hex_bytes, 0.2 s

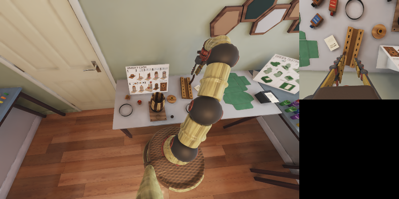R 435 712 703, -1 100 -1, -98 -1 -18, 34. Base. Camera 946, 0 87 49, 100 0 0

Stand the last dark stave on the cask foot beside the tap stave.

7767198CC7FC805A03BE0800800800
